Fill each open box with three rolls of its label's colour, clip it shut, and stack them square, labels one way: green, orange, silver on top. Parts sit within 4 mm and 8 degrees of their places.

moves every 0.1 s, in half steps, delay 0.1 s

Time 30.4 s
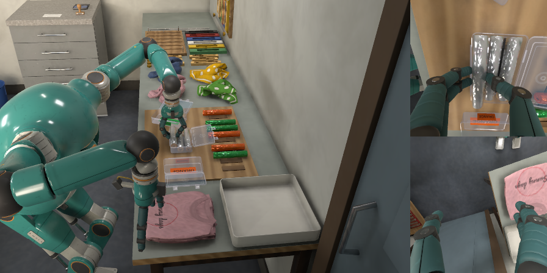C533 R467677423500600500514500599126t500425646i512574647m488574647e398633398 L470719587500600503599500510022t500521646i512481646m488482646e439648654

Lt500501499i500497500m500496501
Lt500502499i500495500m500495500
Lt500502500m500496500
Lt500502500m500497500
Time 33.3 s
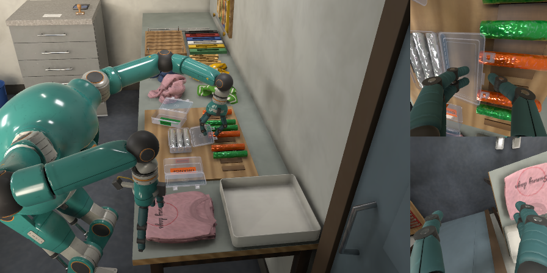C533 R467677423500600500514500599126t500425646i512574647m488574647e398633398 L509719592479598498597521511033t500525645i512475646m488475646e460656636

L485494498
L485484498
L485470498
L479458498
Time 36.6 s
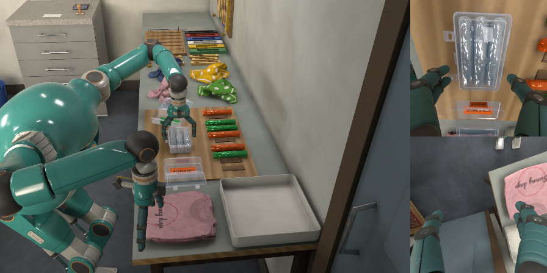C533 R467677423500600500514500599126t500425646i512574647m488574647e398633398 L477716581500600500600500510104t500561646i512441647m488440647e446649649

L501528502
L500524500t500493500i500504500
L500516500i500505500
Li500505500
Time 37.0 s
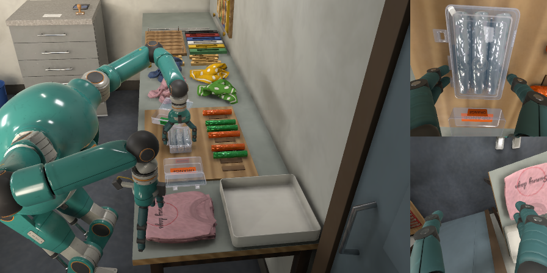C533 R467677423500600500514500599126t500425646i512574647m488574647e398633398 L477722581500600500599500510103t500560646i512441646m488439646e446651649

Lt500498500i500505500
Lt500504500i500505500
Lt500499501m500504501
Lt500486501i500513501m500514502
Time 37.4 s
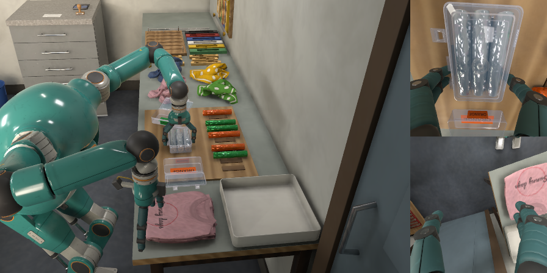C533 R467677423500600500514500599126t500425646i512574647m488574647e398633398 L477723581500600500599500510098t500557646i512446646m488439646e446651649

Lt500473499i500521500m500522501
Lt500470498i500524500m500524501
Lt500470497i500525499m500524500
L500500500t500469497i500526499
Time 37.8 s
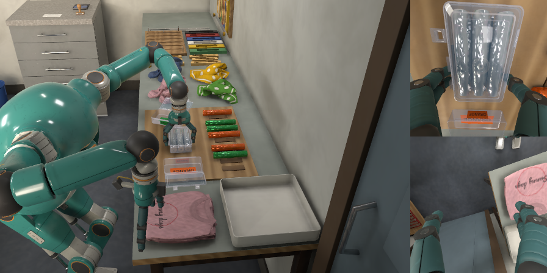C533 R467677423500600500514500599126t500425646i512574647m488574647e398633398 L477723581500600500599500510091t500554646i512449647m488445647e446651649

Li500525498
hold
Lt500477498i500519499m500517500
Lt500492500i500507500m500506500
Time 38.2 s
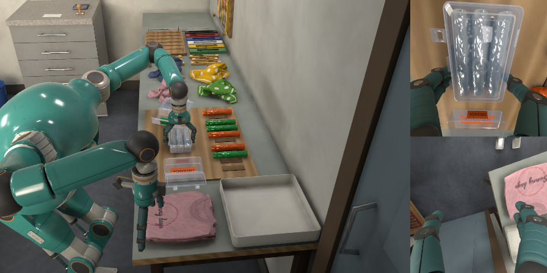C533 R467677423500600500514500599126t500425646i512574647m488574647e398633398 L477723581501600500599499510090t500554646i512449647m488445647e446651649

L500498500t500501500i500499500m500499500
Lt500502500i500498500m500498500
Lt500503500i500497500m500497500
Lt500503500i500497500m500496500
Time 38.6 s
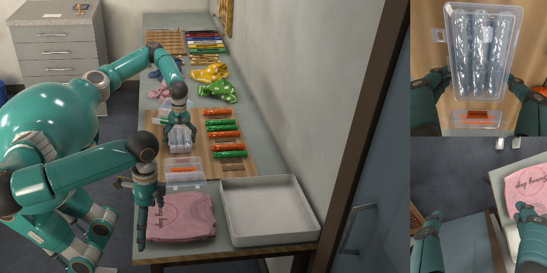C533 R467677423500600500514500599126t500425646i512574647m488574647e398633398 L477723581500600500599500510095t500556646i512446647m488443647e446651649

L500496500t500505500i500493500m500495500
L500478500t500504500i500494500m500497500
L499462504i500496500m500501500
L496460528i500499500
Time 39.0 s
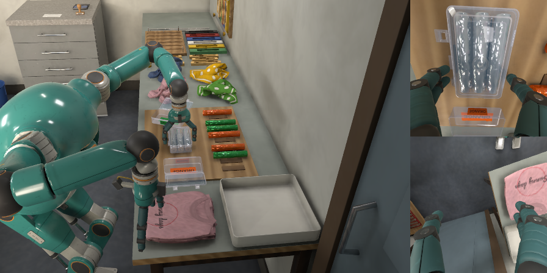C533 R467677423500600500514500599126t500425646i512574647m488574647e398633398 L477719581501600500599499510105t500561646i512440647m488439647e446651649

L495468554
L495488560
L494508552
L497524532
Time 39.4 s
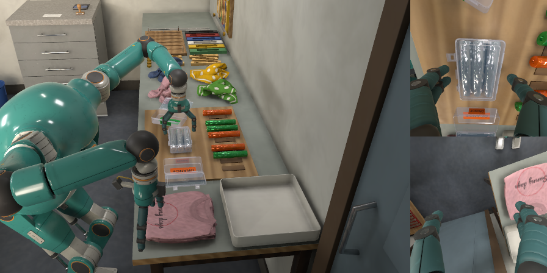C533 R467677423500600500514500599126t500425646i512574647m488574647e398633398 L477715592500600500599500510105t500561646i512440647m488440647e437647655

L500530513
L501534502
L502530499t500496500i500504500m500503500
L500520500t500495500i500501500
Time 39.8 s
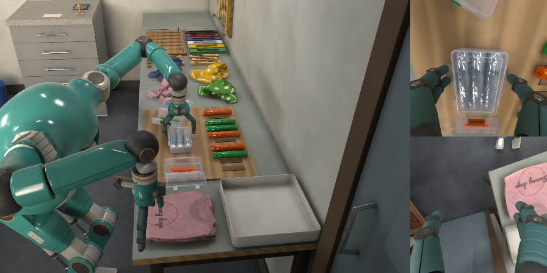C533 R467677423500600500514500599126t500425646i512574647m488574647e398633398 L476721594500600500599500510105t500561646i512439647m488441647e435648656

L500508500m500504500
Lt500497500m500504500
Lt500498500
Lm500504500
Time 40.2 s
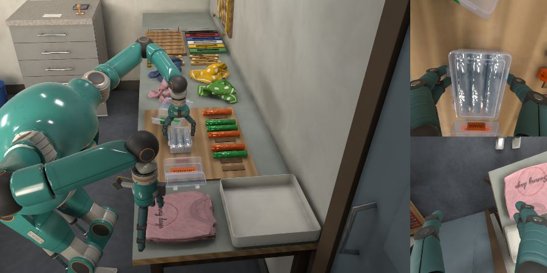C533 R467677423500600500514500599126t500425646i512574647m488574647e398633398 L476723594500600500599500510098t500557646i512439646m488445647e435649656

Lt500498500m500499500
Lt500498500
Lt500497500
Lt500501500i500502500
Lt500491501i500511502m500509501
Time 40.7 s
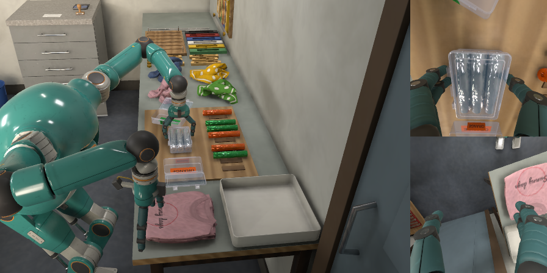C533 R467677423500600500514500599126t500425646i512574647m488574647e398633398 L476723594500600500599500510096t500555645i512439646m488444647e435649656

Lt500479500i500520502m500518500
Lt500470497i500526501m500524499
Lt500471497m500523499
Lt500470497i500523500m500523499
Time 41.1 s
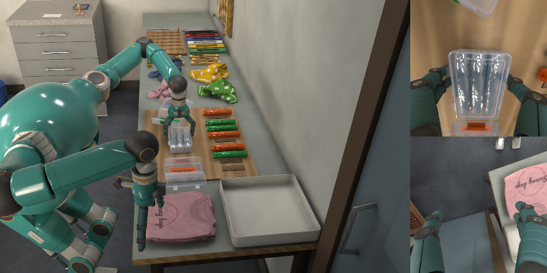C533 R467677423500600500514500599126t500425646i512574647m488574647e398633398 L476723594500600500599500510091t500553646i512443647m488447647e435649656

hold
hold
hold
hold
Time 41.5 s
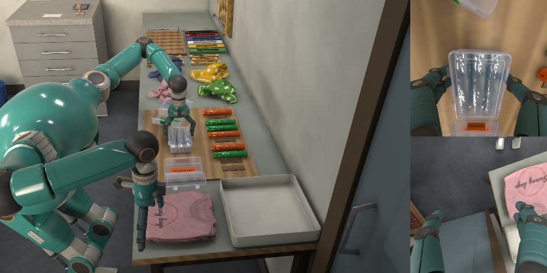C533 R467677423500600500514500599126t500425646i512574647m488574647e398633398 L476723594500600500599500510090t500553646i512443647m488447647e435649656

hold
Lt500485500i500512501m500512500
L500498500t500499500i500500501m500500501
Lt500502500i500499500m500498500
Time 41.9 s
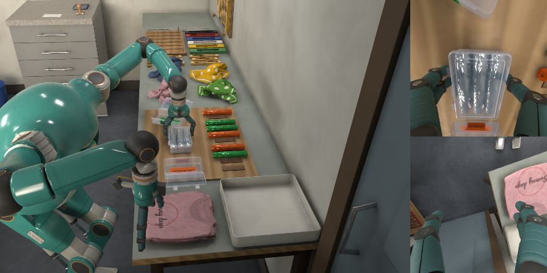C533 R467677423500600500514500599126t500425646i512574647m488574647e398633398 L476723594500600500599500510091t500553646i512443647m488447647e435649656

Lt500503500i500497500m500497500
Lt500503500i500497500m500497500
L500496500t500506500i500495500m500496500
L500478500i500497500
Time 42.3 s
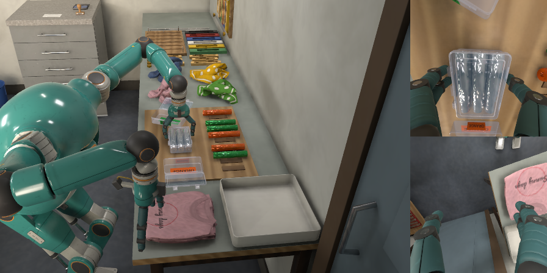C533 R467677423500600500514500599126t500425646i512574647m488574647e398633398 L476723594500600500599500510098t500556646i512440647m488443647e435648656

L504458501500502500500i500501500
L519444507500518500500
L538442516500538500500t500494499i500502499m500502499
L564462527499560498500t500487499i500509499m500510499e512492490
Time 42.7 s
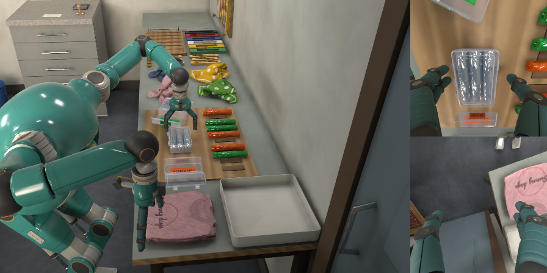C533 R467677423500600500514500599126t500425646i512574647m488574647e398633398 L479713596500600500600500501104t500561646i512439647m488441647e434647656

L583488534499578498500t500488500i500511500m500510500
L590502538499586498500i500512500m500512500
L592506538501588498500t500496500i500512500m500512500
L592504538501588496500t500497500i500512500m500512500
